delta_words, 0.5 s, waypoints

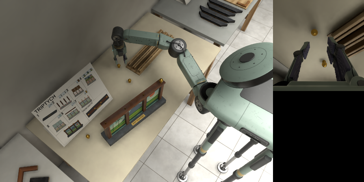R -110 1271 1027, 1 100 0, 96 -1 27, 46. Base. Camera 1360, 0 85 53, 100 0 0

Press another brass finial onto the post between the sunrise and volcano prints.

R left 17 down 26 away 17 cw 5 tipleft 1 B500500500
